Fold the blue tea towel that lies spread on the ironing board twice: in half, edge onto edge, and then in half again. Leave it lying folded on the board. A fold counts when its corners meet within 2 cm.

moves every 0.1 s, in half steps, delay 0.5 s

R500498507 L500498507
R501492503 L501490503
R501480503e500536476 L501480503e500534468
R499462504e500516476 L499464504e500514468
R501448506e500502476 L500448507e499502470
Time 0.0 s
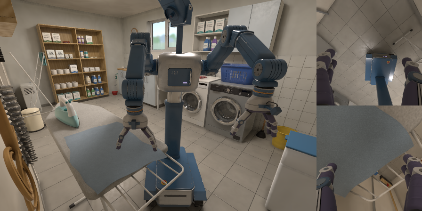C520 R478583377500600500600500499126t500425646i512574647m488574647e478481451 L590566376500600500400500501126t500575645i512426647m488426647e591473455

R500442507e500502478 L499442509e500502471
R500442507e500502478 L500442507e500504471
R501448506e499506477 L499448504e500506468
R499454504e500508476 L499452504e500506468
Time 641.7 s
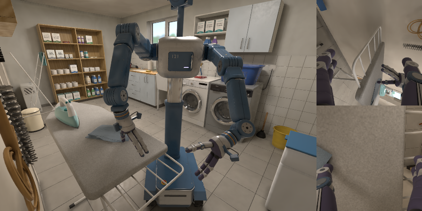C520 R470589388520598504567490426126t500419643i512589639m488589639e465472446 L533590361415540466463409485126t500576646i512426647m488426647e586508443

hold
R503504517
R508510527
R510512531
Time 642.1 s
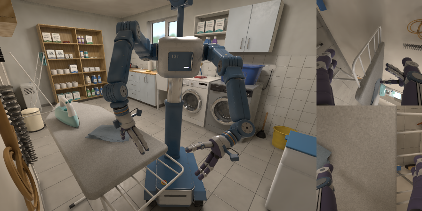C520 R471586386520598504567489427126t500419643i512589639m488589639e465471447 L533590361415540466463408485126t500576646i512426647m488426647e586508443

R510508528
R508508524
R505510521
R502514511
R500516507
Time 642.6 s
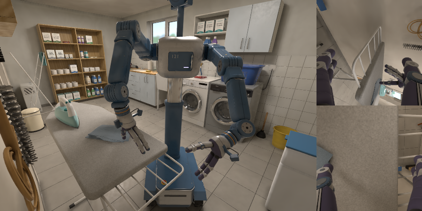C520 R472587389520598504567489426126t500419643i512589639m488589639e465469447 L533590361415540466462409485126t500576646i512426647m488426647e586508443

R499514504
R499512504
R499506504
hold
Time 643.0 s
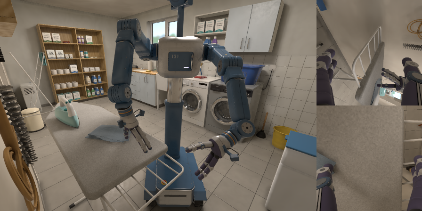C520 R474590393520598504567489427126t500419643i512589639m488589639e466469447 L533590361415540466463409485126t500576646i512426647m488426647e586508443

hold
hold
R496502502
R494502498
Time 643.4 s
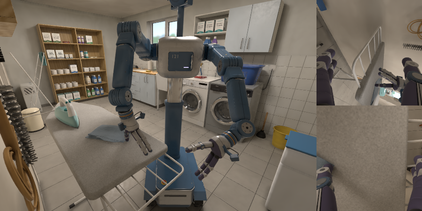C520 R474593393520598505567490426126t500419643i512589639m488589639e466471446 L533589361415540466463409485126t500576646i512426647m488426647e586508443

R491500496
R491500496
R492502494
R492500494
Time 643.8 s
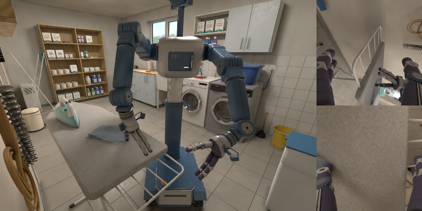C520 R474593393519598505567490426126t500419643i512589639m488589639e466472446 L533590361415540466463409485126t500576646i512426647m488426647e586508443

R492500494
R492500497
R494500498498498499500
hold
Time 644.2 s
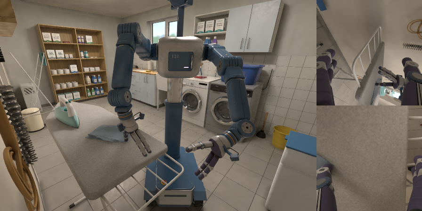C520 R473593391520598505567490426126t500418642i512589639m488589639e466473446 L533590361415540466463409485126t500576646i512426647m488426647e586508443

hold
hold
hold
R497498505
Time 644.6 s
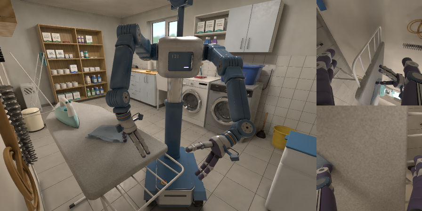C520 R471593390520598505567490426126t500418642i512589639m488589639e465474446 L533589361415540466463408485126t500576646i512426647m488426647e586508443

R495494507
R497492505
R497490505
R499488504
R499488504
R499488504
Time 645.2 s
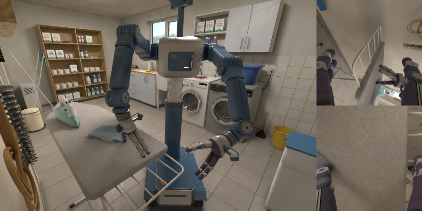C520 R471592390520598505567490426126t500419643i512589639m488589639e465473446 L533590361415540466463408485126t500576646i512426647m488426647e586508443

R498488506
hold
hold
hold
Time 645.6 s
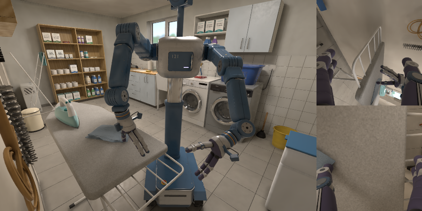C520 R471591390520598505567490427126t500419643i512589639m488589639e465472446 L533589361415540466462409485126t500576646i512426647m488426647e586508443

R499488494
R497478486
R498472482
R498474484
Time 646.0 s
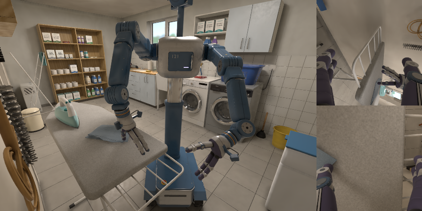C520 R471590390520598505567490427126t500419643i512589639m488589639e464471447 L533589361415540466462409485126t500576646i512426647m488426647e586508443

R498484492
R500492500
hold
hold
R490496522499486502500t500509503i500480508m500480508
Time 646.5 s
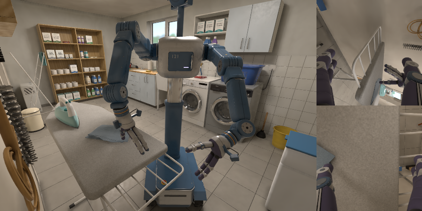C520 R471586386520598505567490427126t500419643i512589639m488589639e465471447 L533590361415540466462409485126t500576646i512426647m488426647e586508443

R480494537501472503500t500511503
R474492545501464506500t500509502
R474490545501462506500i500491502m500490502
R476490546501462506500t500502500i500494501m500494501
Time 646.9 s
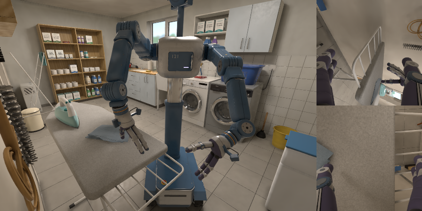C520 R471584385520598505567490427126t500419643i512589639m488589639e465471447 L533590361415540466462409485126t500576646i512426647m488426647e586508443

R477492545501464506500t500502500i500495500m500495500
R477492545501464506500
R475492544501464506500t500503500
R475492544501464506500t500501500
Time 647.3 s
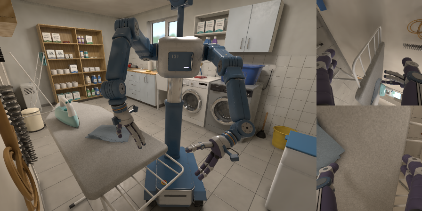C520 R466584393516598509583492444123t500430646i512570647m488570646e463466449 L533590361415540466463409485126t500576646i512426647m488426647e586508443

R474494545501464506500t500503501i500496501m500496501
R472494544501464506500t500501500i500500499m500501500
R471498546499464504500t500503501i500497501m500497501
R469500542499464504500t500500499i500502500m500502500
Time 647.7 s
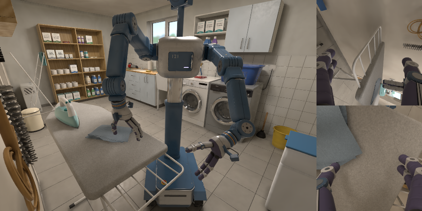C520 R462582401510599513595495468115t500432646i512565647m488564647e460461451 L533590361415540466463409485126t500576646i512426647m488426647e586508443

R466504542501464503500
R463506540499464502500
R462508542499464502500
R462510542499464502500
